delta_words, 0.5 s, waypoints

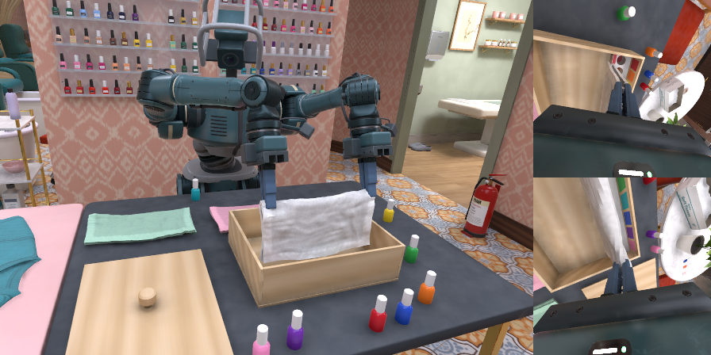R 21 285 607, 12 92 -36, 31 -38 -87, 4. L 235 285 686, 12 93 -35, 31 -37 -87, 4. Base. Camera 457, 2 36 93, 100 -6 0

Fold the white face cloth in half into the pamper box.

R left 1 down 27 away 2 tipaway 2 tipleft 1 close 3 L right 1 down 27 near 4 tipaway 2 tipleft 1 close 3 B500500500
